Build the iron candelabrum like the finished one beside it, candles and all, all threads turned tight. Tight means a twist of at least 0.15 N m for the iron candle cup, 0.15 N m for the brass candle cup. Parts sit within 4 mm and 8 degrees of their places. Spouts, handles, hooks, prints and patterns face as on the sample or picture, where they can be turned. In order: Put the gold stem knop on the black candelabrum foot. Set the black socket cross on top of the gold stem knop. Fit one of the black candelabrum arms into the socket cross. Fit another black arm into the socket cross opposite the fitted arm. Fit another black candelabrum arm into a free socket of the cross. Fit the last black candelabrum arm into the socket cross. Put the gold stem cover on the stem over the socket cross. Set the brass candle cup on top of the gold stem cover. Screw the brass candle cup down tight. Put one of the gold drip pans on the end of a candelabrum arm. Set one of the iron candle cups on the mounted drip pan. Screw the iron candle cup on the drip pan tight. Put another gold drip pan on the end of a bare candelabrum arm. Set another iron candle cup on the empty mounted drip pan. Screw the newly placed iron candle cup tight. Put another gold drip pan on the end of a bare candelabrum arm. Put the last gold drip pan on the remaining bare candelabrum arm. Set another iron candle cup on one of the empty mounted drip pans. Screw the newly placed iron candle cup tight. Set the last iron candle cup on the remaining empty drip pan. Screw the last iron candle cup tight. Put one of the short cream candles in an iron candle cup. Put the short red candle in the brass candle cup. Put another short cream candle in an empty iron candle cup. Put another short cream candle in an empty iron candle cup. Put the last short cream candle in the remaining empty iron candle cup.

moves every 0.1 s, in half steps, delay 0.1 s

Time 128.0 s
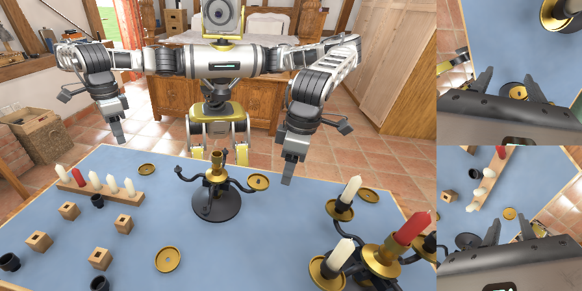C536 R434585372500600500442500581038e386542425 L548590343500600499459500409066e590531402

L601524515503454500500
L601526515501454499500
L601526513500456500500
L601524513500456500500
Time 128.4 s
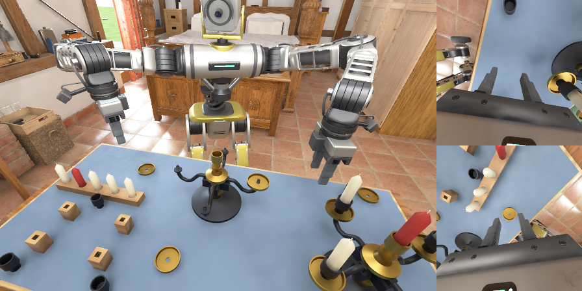C536 R434585372500600500442500581038e386542425 L573596348500600500498500400049e606533410

L599524514500454500500
L597526514500456500500
L582528512500464500500e532508530
L563528509500472500500
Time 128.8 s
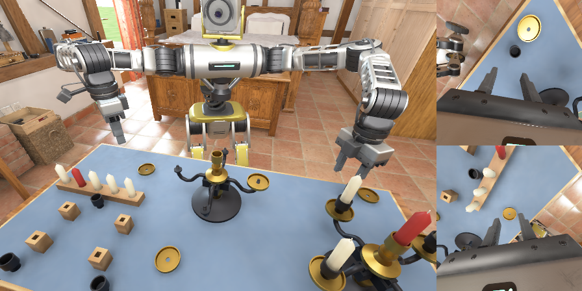C536 R434585372500600500442500581038e386542425 L595601351500600500532500405049e617536418

L537522505501482499500
L517520502501492499500
L504512501
hold
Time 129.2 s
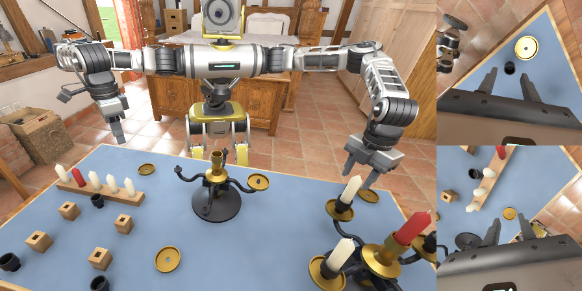C536 R434585372500600500442500581038e386542425 L602606352500600501543500409049e620538421

hold
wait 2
L500512497
L500524497
L499534499
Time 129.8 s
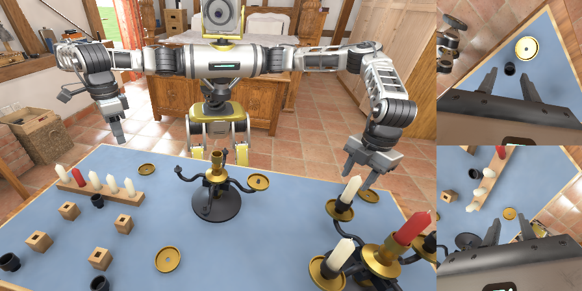C536 R434585372500600500442500581038e386542425 L602607352500600500542500409049e620539421

L499534499
L499526499
L499516499
L499508499
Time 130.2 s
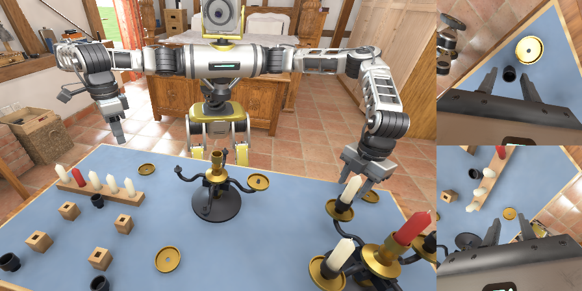C536 R434585372500600500442500581038e386542425 L602614352500600500542500409049e619542420

hold
L500500500
L500500500499500501460
L500500500499500501460
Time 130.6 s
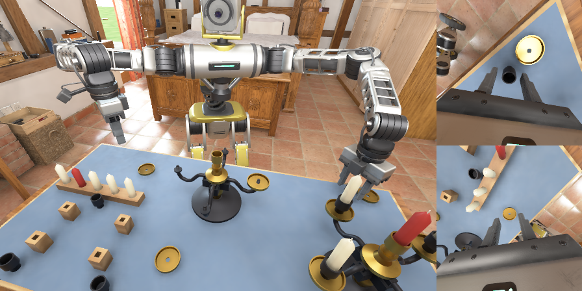C536 R434585372500600500442500581038e386542425 L602615352500600500542500409049e619542419

L500500500500500500468
hold
hold
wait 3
L494482503500494500500
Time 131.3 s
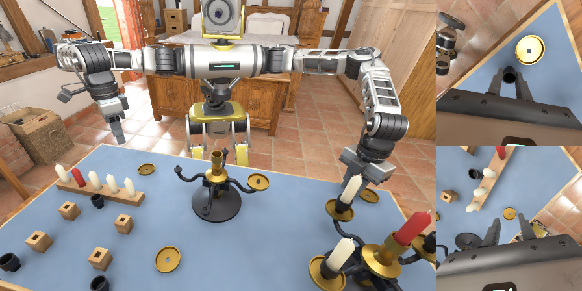C536 R434585372500600500442500581038e386542425 L602615352500600500542500409026e619542420

L485464505500482500500
L462458508500458500500
L440462515500436500500
L421462519500418500500e484464493
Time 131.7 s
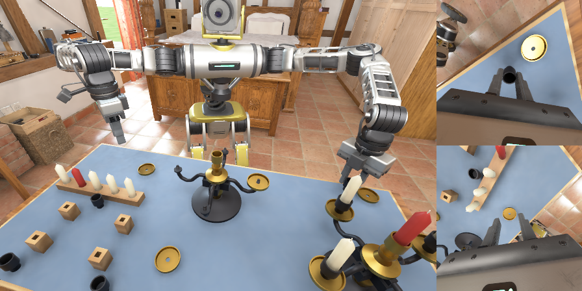C536 R434585372500600500442500581038e386542425 L598609353500600500557500418026e619539420

L413462522500404500500e477460489
L413464517500398500500e468460484
L411464510501398501500
L412462500501398501500
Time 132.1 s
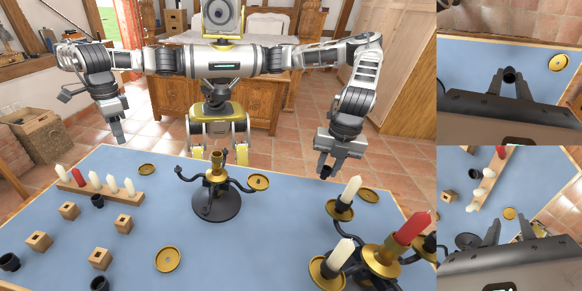C536 R434585372500600500442500581038e386542425 L579601357500600499596499473026e614531418

L415464491500400500500
L416464481500400500500
L416462476500398500500
L417462471500398500500e421470473
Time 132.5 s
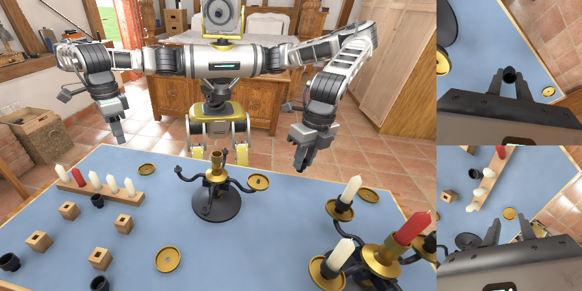C536 R434585372500600500442500581038e386542425 L560593354500600500588500548026e602524411

L418464467499400501500e416474476
L420464463499402501500
L424466464500406500500
L437472468500420500500
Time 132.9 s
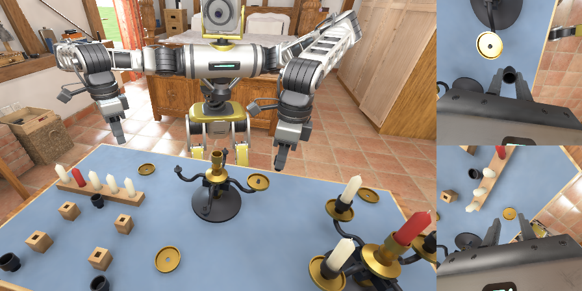C536 R434585372500600500442500581038e386542425 L542585347500600500530500595026e584519404

L451478473500438500500
L468486481499460501500
L483492489499478501500
L494496495500490500500
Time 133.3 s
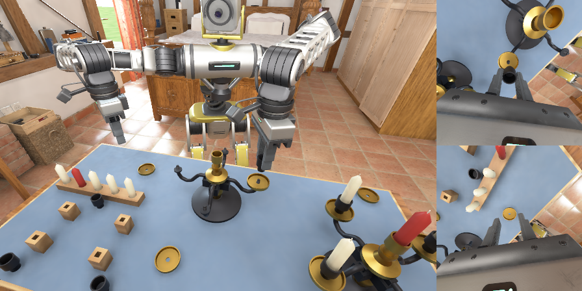C536 R434585372500600500442500581038e386542425 L530580340500600500482500598026e569520401

L499498499
L499500501500500500500
L500500500
hold
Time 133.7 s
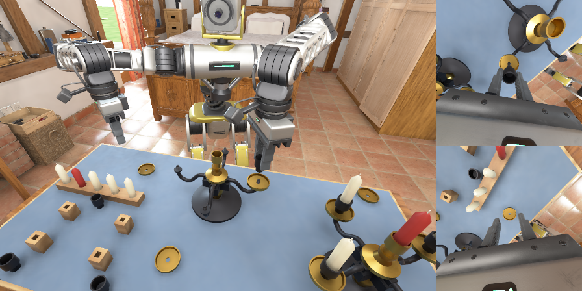C536 R434585372500600500442500581038e386542425 L529579340500600500477500597026e568520401

hold
hold
L503510500
L504522498
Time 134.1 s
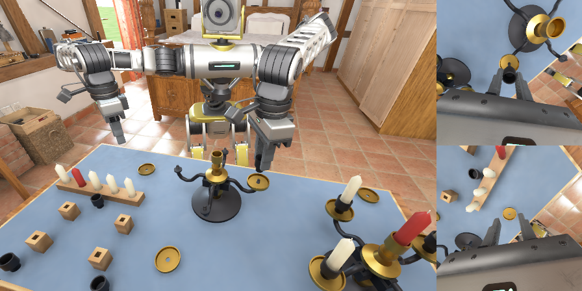C536 R434585372500600500442500581038e386542425 L530579340500600500478500597026e568520401

L504522498
L503514500501498499500
L503512500
L501514499
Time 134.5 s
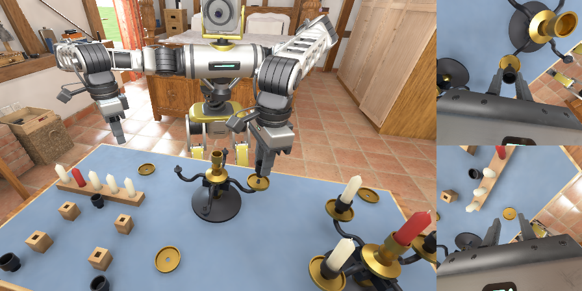C536 R434585372500600500442500581038e386542425 L530583340500600501477500597026e568522400

L500518500
L500518500
L500516500
L500512500
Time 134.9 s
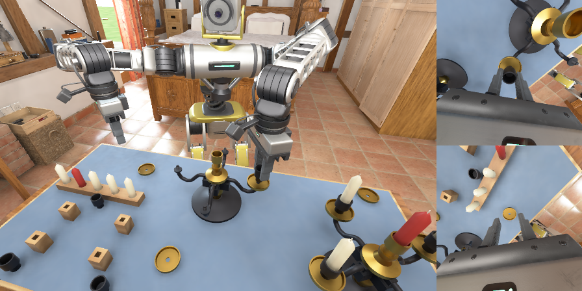C536 R434585372500600500442500581038e386542425 L530587339500600501477500597026e569523400

L500512500
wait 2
L500506500
L497500500
L497498500
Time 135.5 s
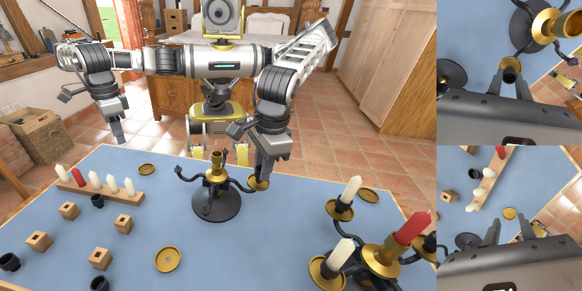C536 R434585372500600500442500581038e386542425 L530587339500600500477500597026e569523400

hold
L501498499
hold
L503500500
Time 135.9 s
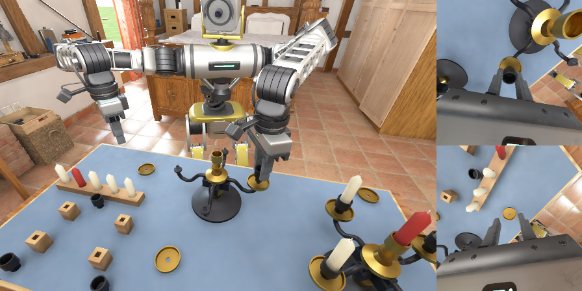C536 R434585372500600500442500581038e386542425 L530587339501600501477500597026e568523400

L503500500
L503498500
L501498501
L500500503
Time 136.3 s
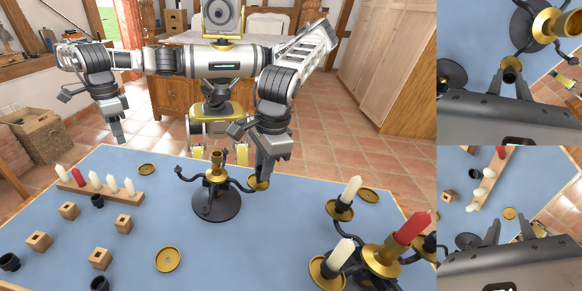C536 R434585372500600500442500581038e386542425 L531587339501600501477500597026e569523400

L499500504
L497500503
L497500500
L497500497
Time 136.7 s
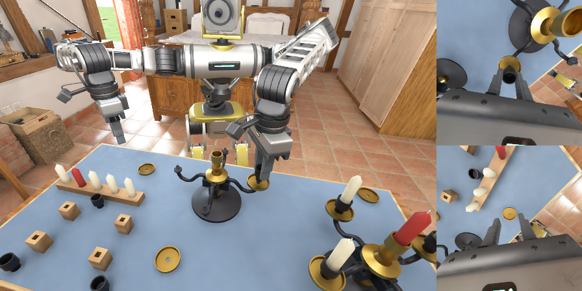C536 R434585372500600500442500581038e386542425 L530587340501600500477500597026e569523400

hold
L501506499
L503512500
L501512499
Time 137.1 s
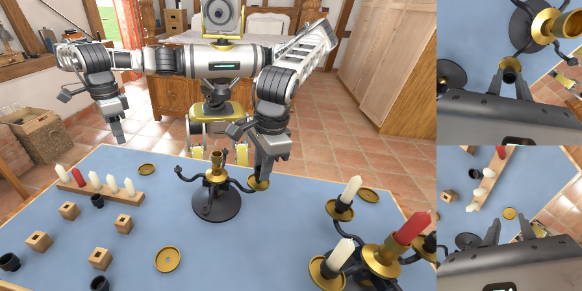C536 R434585372500600500442500581038e386542425 L530587340500600501477499597026e569523400

L501506499
hold
hold
L501500499500548500500
L501500499500596500500
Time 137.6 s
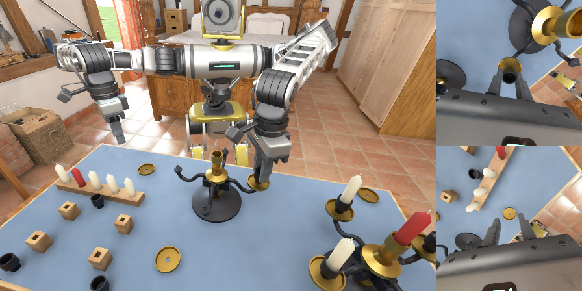C536 R434585372500600500442500581038e386542425 L530589340501600501482499598026e569524399

L501500499500610500500
L501500499500610500500
L500500500500610500500
L501500501501610501500
